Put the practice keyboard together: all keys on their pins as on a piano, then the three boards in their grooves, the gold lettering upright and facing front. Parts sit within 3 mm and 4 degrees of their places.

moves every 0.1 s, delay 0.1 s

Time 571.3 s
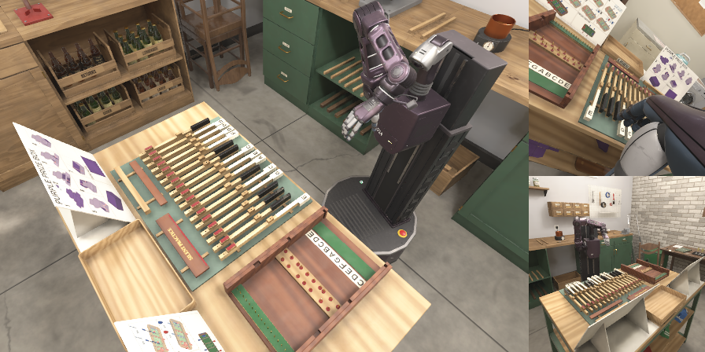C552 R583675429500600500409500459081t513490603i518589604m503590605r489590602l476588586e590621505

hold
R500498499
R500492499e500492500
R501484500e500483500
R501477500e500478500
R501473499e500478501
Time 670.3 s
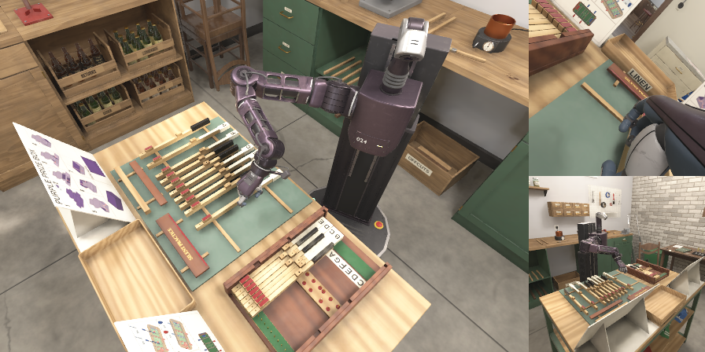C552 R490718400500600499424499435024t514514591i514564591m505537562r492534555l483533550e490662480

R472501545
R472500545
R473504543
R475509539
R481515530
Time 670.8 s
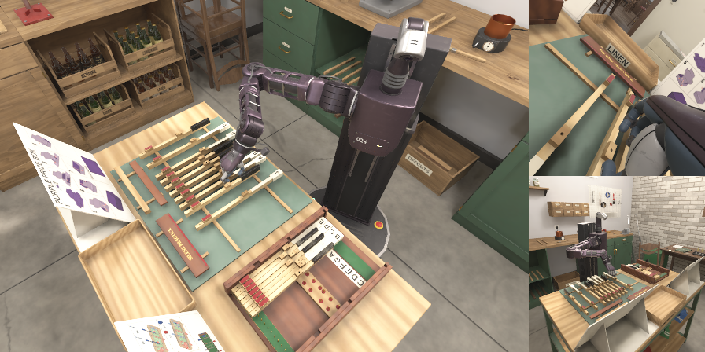C552 R475720423500600499424499435024t514514591i514564591m505537562r492534555l483533550e501676506

R490518516
R497515505
hold
hold
hold
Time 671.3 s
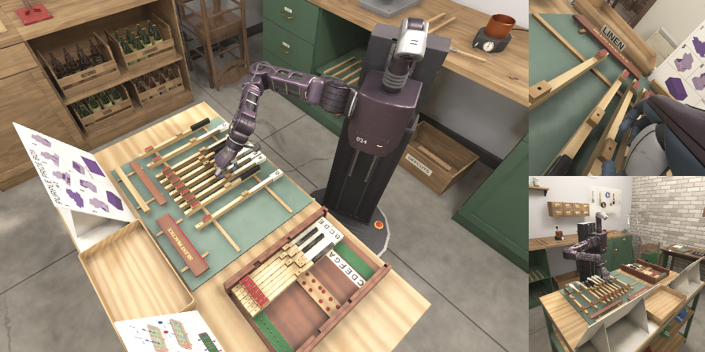C552 R472726428499600500424499435024t514514591i514564591m505537562r492534555l483533550e504677509

hold
hold
R501500499
R501500498
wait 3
R500506500501500499500t500505500i500495501
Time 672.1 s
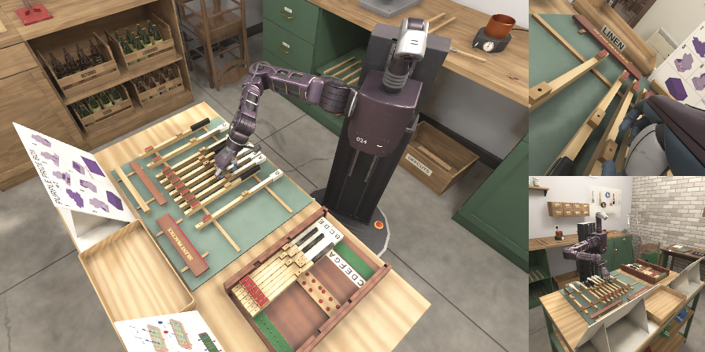C552 R472726427499600500424499435024t514514591i514564591m505537562r492534555l483533550e503677509

R500511500
R500511500i500495500
R501507499i501494500
R501503499500501500500t501502500i501494500
Rt501502500i501495500
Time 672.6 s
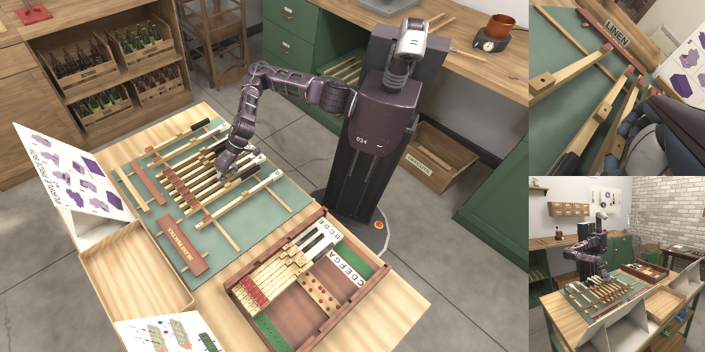C552 R472731427500600501423501436014t514520591i515556592m505537562r492534555l483533550e503676508

Rt501503500i501494500
R501500500t500500499i500498499
Rt500502498i500496497m501500499r500500499l500500498
Rt500504498m501500497r500500497
Rt500505499i501495498l500500498
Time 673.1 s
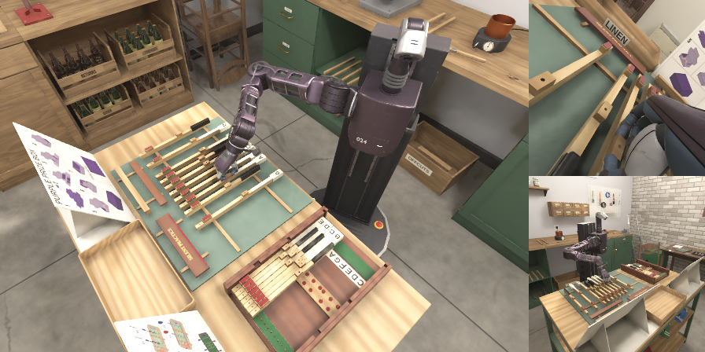C552 R472731427500600501423501436012t514521590i515554591m506537560r492534553l482533549e503676508

Rm500500497r500500498l500500498
R500498499t500503499m500500497r500500498l500500498
R500491499r499500498l500500498
R501481499m500500497r499500498l500500498
R502470498
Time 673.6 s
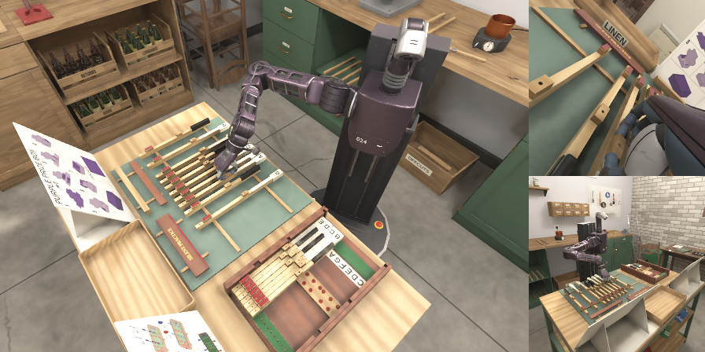C552 R472725427500600500423501436011t515522591i515554592m506537556r491534550l482533546e503676509

R505463495
R513468482m500500499r500501499l500501499
R522478469
R528488460
R532495456
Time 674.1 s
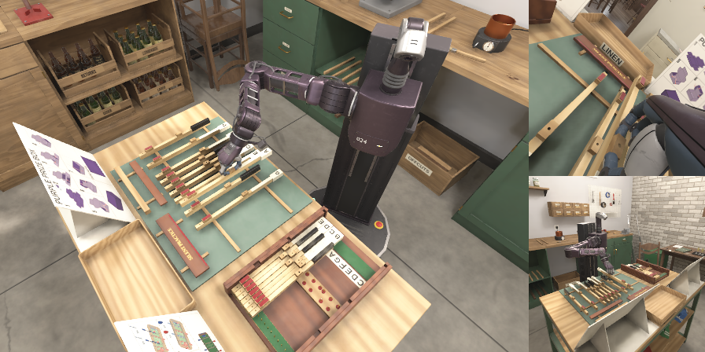C552 R482713414500600500423500436011t515522591i515554592m506537554r491534549l482534545e497670499

R534499455r500501499l500500499
R534500455
R533500455499500501500e488479444
R533500456e494478441
R534499456e500477438
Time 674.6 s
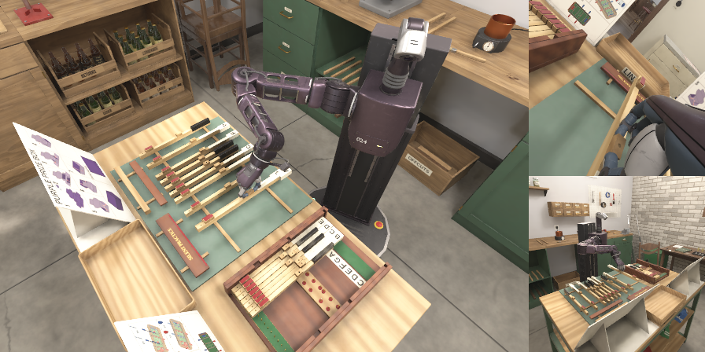C552 R500713390499600500423500436011t515522591i515554592m506537554r492535548l481534544e489659469

R534499456e506476439
R533499455e513475438
R533499456e519474441
R534499456e524478443
R534499457e528482447
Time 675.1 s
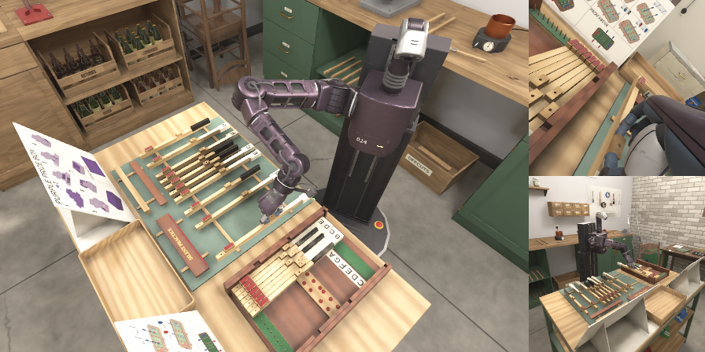C552 R516713368499600500423500436011t515522591i515554592m506537554r492535548l481534544e497646436

R533498456e532486450
R533498456499499501500e532493455
R533499456e532501458
R533500457e533506461
R531506461e532511465
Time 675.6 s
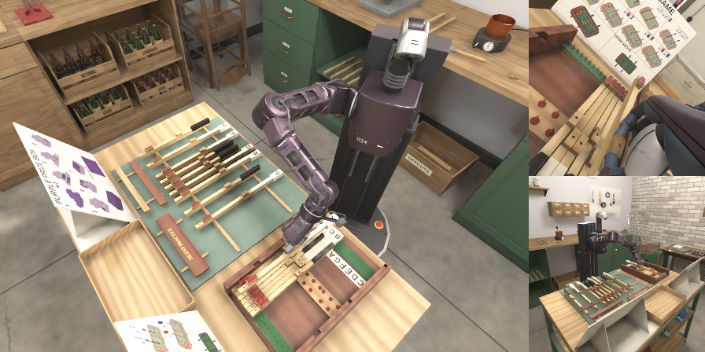C552 R534713342499600500423499436011t515522591i515554592m506537554r492535548l481534544e515643411

R527512467
R517516479
R507518491
R501512499
hold
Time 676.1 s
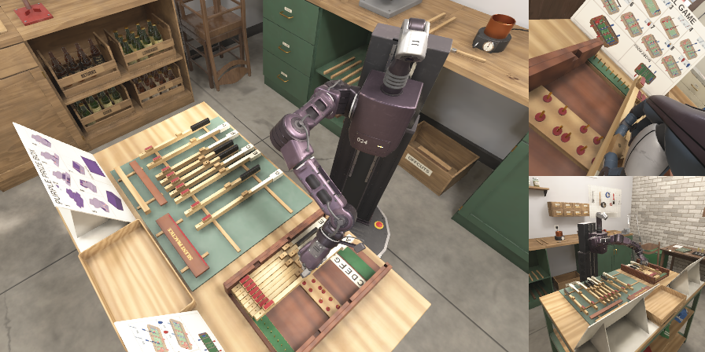C552 R540721334499600500423499436011t515522591i515554592m506537554r492535548l481534544e524650402

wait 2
R501499500
hold
R500499501
R499499503501500500500
R498500504502500500500
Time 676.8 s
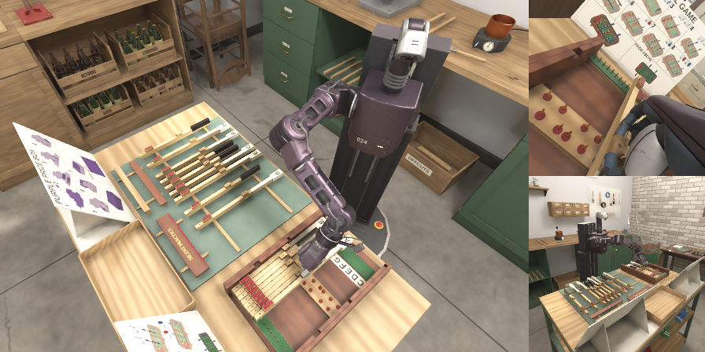C552 R540721335499600500423499436011t515522591i515554592m506537554r492535548l481534544e523650402

R498500504
R498502502501500500500
R499504501501500499500
R500506501
R501508501t499502498
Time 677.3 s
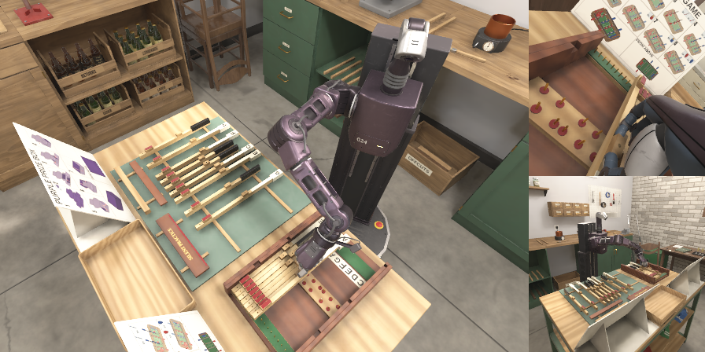C552 R539723336500600502423502436011t515522591i515554592m506537554r492535548l481534544e522651402

R502510501499500501500
R502510500498500502500
R502508500
hold
R501500501
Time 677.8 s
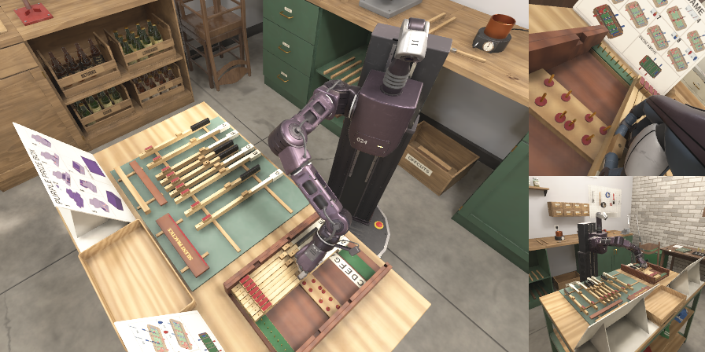C552 R539727336498600501423499436011t514522590i515554592m506537554r492535548l481534544e523654401

hold
hold
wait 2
R501500502
hold
hold
